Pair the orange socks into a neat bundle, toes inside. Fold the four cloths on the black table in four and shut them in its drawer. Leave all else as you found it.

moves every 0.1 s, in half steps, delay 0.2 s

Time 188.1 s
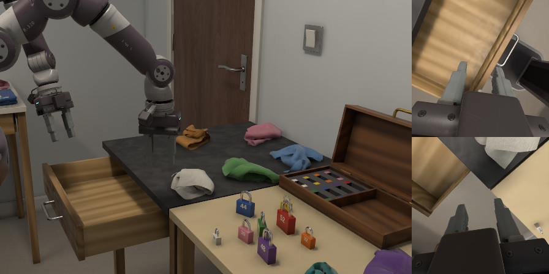C518 R473606526500600500600500493044e421506509 L398609583530592475433502426042e353492586

R500510502500474500500 L513468545485486479500
R500512502500474500497 L515468547485484479500
R502512502500474500500 L513472547485484479500
R502510502500472500500 L511472549485484479504
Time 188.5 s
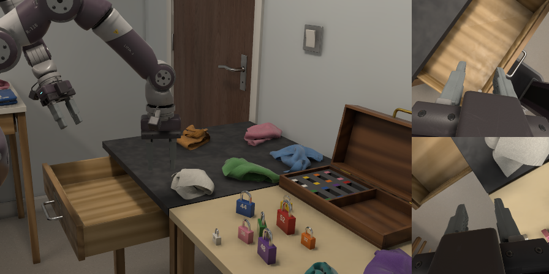C518 R474609526500600500599500514044e423507510 L402601593548583470442504418045e347492591

R500510500500472498500 L511474549487484479500
R500510500500474498500 L511476549487484477504
R500510500500474500500 L511478547485484477500
R500510502500474500500 L509480545485486479500
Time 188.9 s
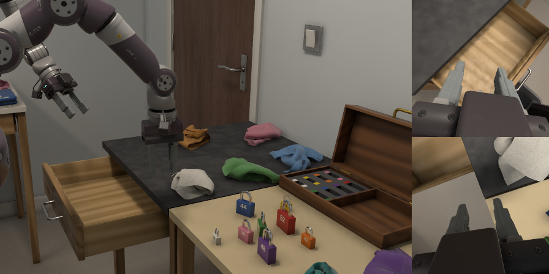C518 R474612527500600500593500537041e425509510 L405595606566568468455502411050e346494600

R500506500500484500500 L504488528491492487500
L501496510498496496500
hold
R498498498
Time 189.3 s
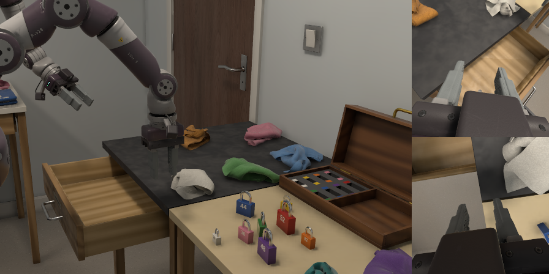C518 R475614527500600500586500551041e426510511 L407592614576557469462499407050e346497605

hold
hold
B504500500
B516500500
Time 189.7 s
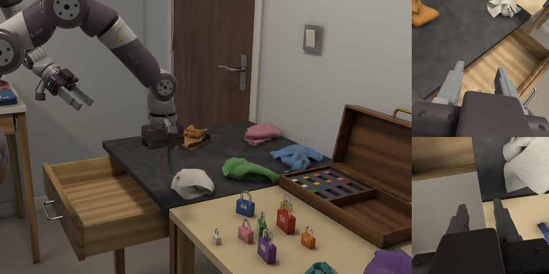C518 R475614527500600500586500550041e426510511 L407592613576557470463500407050e346497605

B530500500
B539499499
B538499499
B527500500
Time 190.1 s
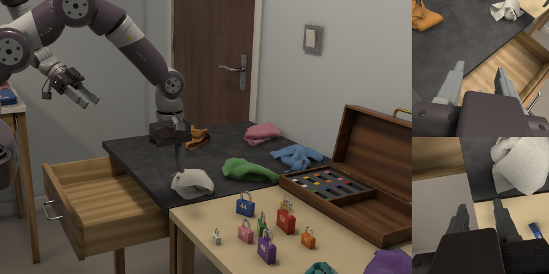C518 R484614532500600500587500550041e436511516 L417592618576557470463500407050e356497610

B511500500
hold
hold
hold
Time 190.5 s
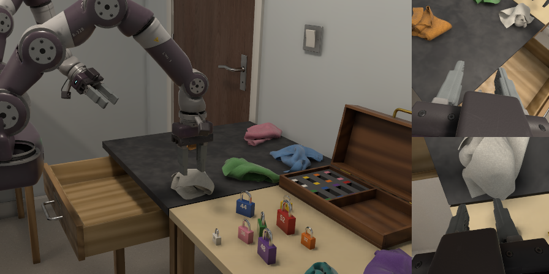C518 R492614536500600500587500550041e442510519 L424592622576558469463500407050e362496613

hold
hold
hold
hold
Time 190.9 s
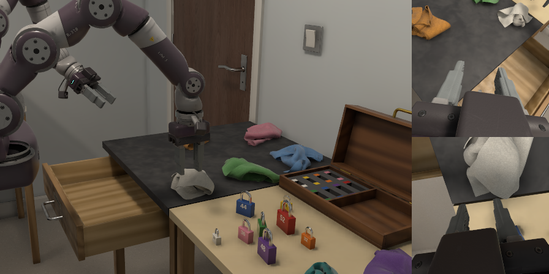C518 R491614535500600500587500550041e442511519 L424592622576558469463500407050e362497613

hold
hold
R498528496
R495554492500500500497
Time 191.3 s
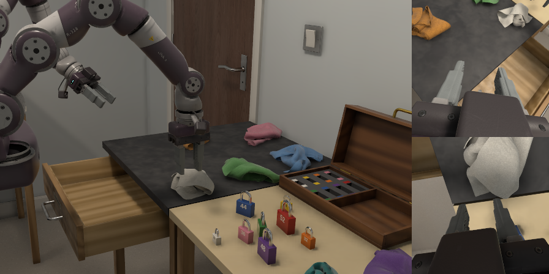C518 R490614535500600500587500550041e442510519 L423592622576557469463500407050e362497613

R493558492
R494548494
R496540496
R498530500
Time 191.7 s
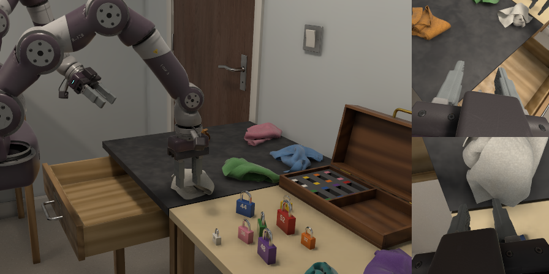C518 R490625534500600500587500550038e445515519 L423592622576557469463500407050e362497613

R498526500
R500520500
R498516498
R498510498
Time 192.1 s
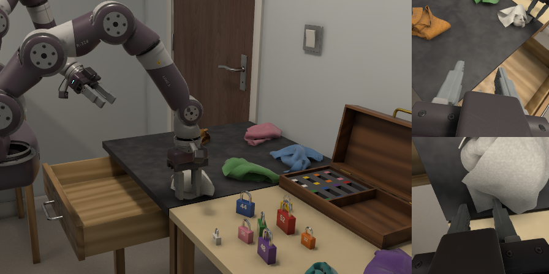C518 R490632534500600500587500550038e449520521 L423592622576557469463500407050e362497613

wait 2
R498504500
hold
R498504498500500500493
R500504500
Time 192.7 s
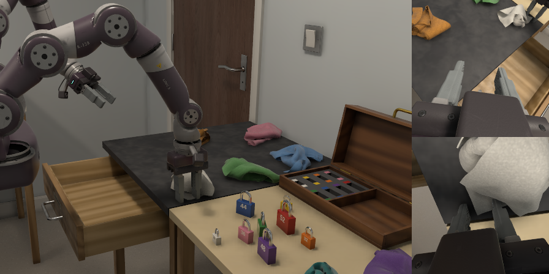C518 R490633534500600500587499550037e449521521 L423592622576557469463500407050e362497613

R502504502498500502489
R504504502
R504504502500500502490
R506504504500500500490
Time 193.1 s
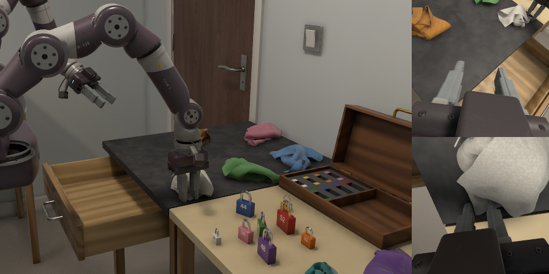C518 R490633534501600500587499550022e449521521 L423592622576557469463500407050e362497613

R506504502500500500496
R506504502
R504504502500500502495
R506504504
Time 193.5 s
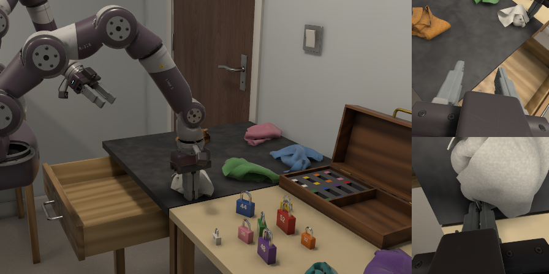C518 R492633535500600500587500550006e450522521 L423592622576557469463500407050e362497613

R506504504
hold
hold
hold
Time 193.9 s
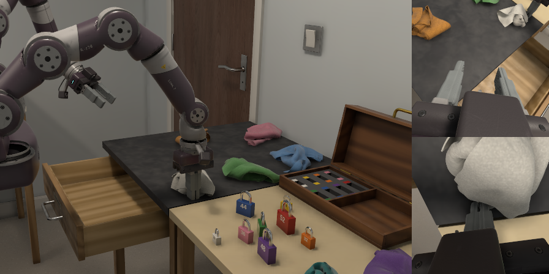C518 R493633536500600500587500550002e451523522 L423592622576557469463500407050e362497613

R498480502502500496500
R494456508502500494500
R491440509504502494500
R489436511504502494500
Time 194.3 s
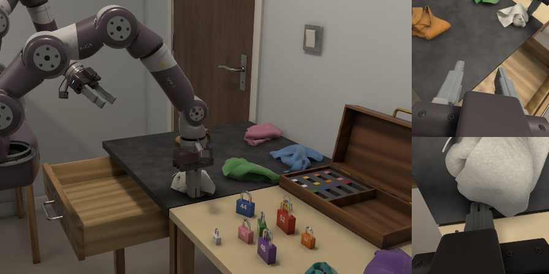C518 R493630537502600501587498550002e450522522 L424592622576558469463500407050e362497613

R489436513504502494500
R489438515504502494500
R487436517505500490500
R487434521507500488500
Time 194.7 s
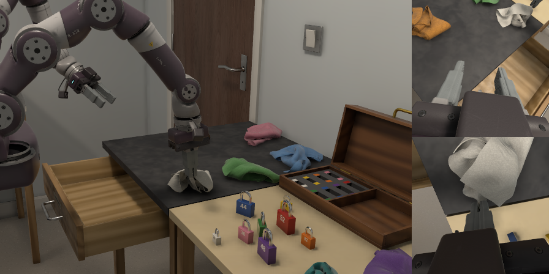C518 R491615540507600504587491548002e440510520 L423592622576557469463500407050e362497613

R484430525509500489500
R482430527509502489500
R480430529507502486500
R480428531507500486500
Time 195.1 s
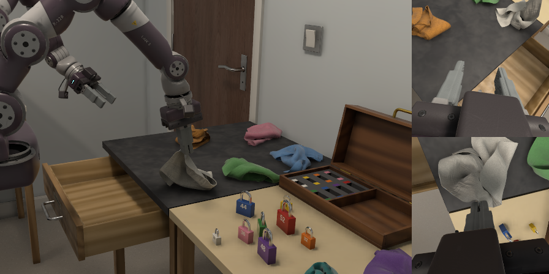C518 R488601545517598510586481547002e429500519 L423592622576557469463500407050e362497613

R478428531509500487500
R478430531509500489500
R478432531507500488500
R480434531509500487500
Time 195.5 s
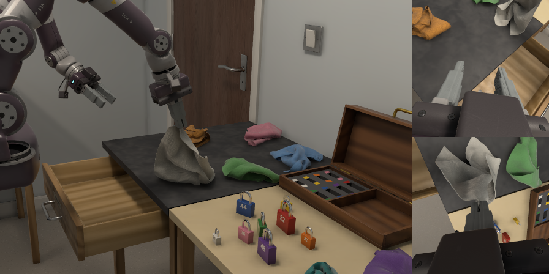C518 R484585552527595515584469545002e416493516 L423592622576557469463500407050e362497613

R480436529509500487500
R480436529507500488500
R480436529507500488500
R478436529509500489500
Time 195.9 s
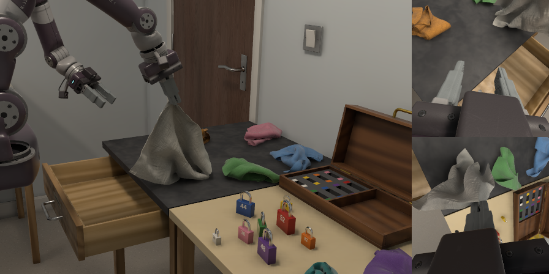C518 R480571559537591519580458543002e406489513 L423592622576557469463500407050e362497613

R478438529509500489500
R480440529507500486500
R480442531507500486500
R478442531509500489500
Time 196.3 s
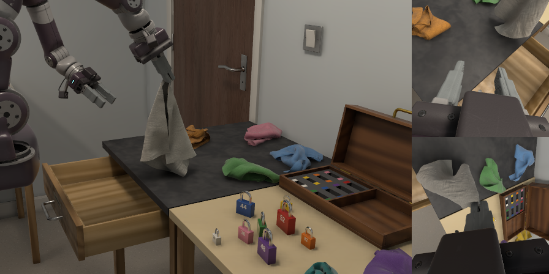C518 R476559565544586523576450541002e400488511 L423592622576557469463500407050e362497613

R478442529509500489500
R480448527507498488500
R487468517504498492500
R494488506
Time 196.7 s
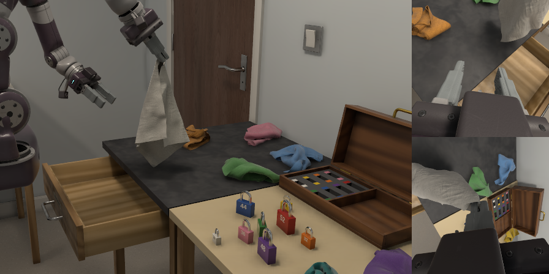C518 R472547572553580528571441538002e395487508 L423592622576557469463500407050e362497613

hold
hold
hold
hold
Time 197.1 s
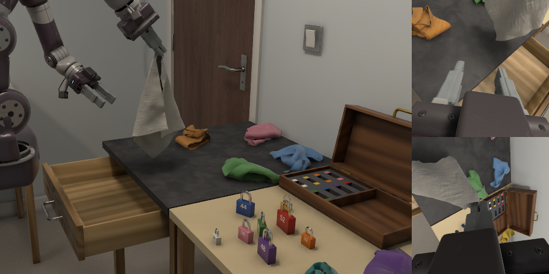C518 R471544574554579529569438538002e393486507 L423592622576557469463500407050e362497613

R500500496
hold
R500498496
hold
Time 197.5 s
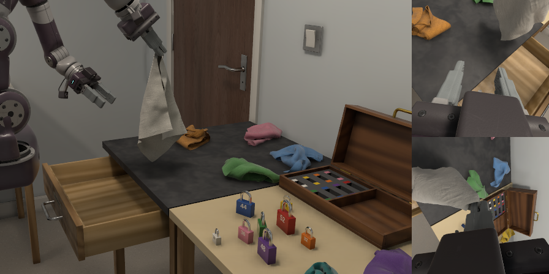C518 R471544573554579529569439538002e393486507 L423592622576557469463500407050e362497613

hold
hold
hold
hold
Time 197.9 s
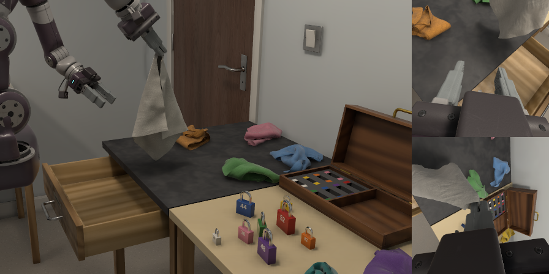C518 R471544573554579529569439538002e393486507 L423592622576557469463500407050e362497613

hold
hold
hold
hold
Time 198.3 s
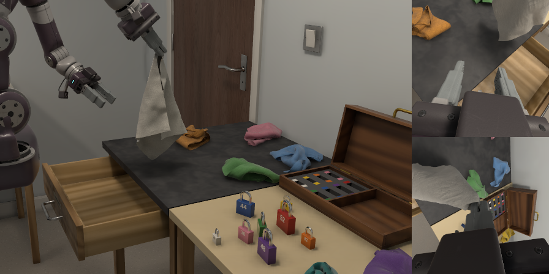C518 R471544573554579529569439538002e393486507 L423592622576557469463500407050e362497613

hold
hold
hold
hold
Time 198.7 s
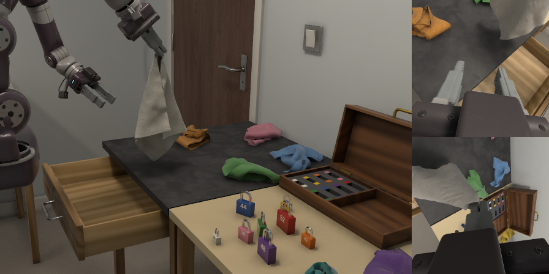C518 R471544573554579529569439538002e393486507 L423592622576557469463500407050e362497613

hold
hold
hold
hold
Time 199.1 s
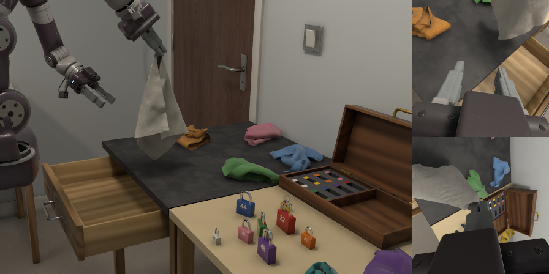C518 R471544573554579529569439538002e393486507 L423592622576557469463500407050e362497613

hold
hold
hold
hold
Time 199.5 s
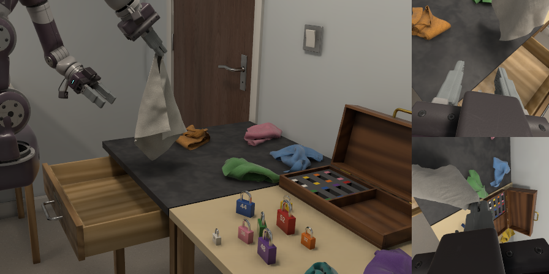C518 R471544573554579529569439538002e393486507 L423592622576557469463500407050e362497613

hold
hold
hold
hold
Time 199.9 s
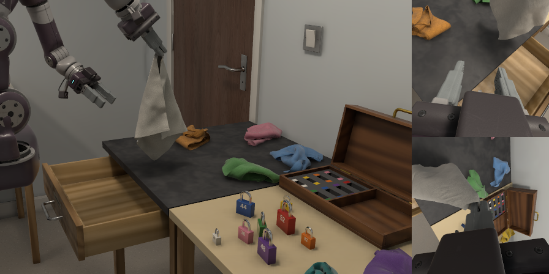C518 R471544573554579529569439538002e393486507 L423592622576557469463500407050e362497613

hold
hold
hold
hold
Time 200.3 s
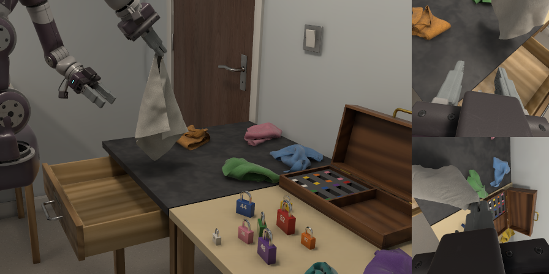C518 R471544573554579529569439538002e393486507 L423592622576557469463500407050e362497613

hold
hold
hold
hold
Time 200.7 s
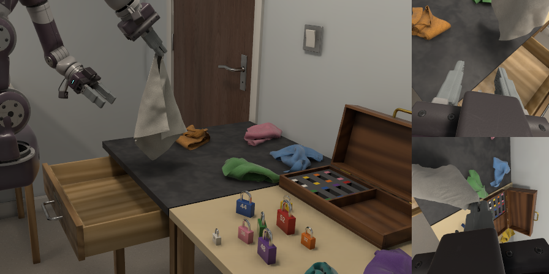C518 R471544573554579529569439538002e393486507 L423592622576557469463500407050e362497613

hold
hold
hold
hold
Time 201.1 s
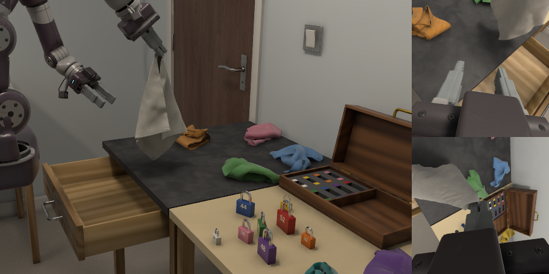C518 R471544573554579529569439538002e393486507 L423592622576557469463500407050e362497613

hold
R500498500508512504500 L500498498500498498500
R502498504517524509500
R504500506519528509500 L500498496498498498500
R504500506519528509500 L500500496498498498500
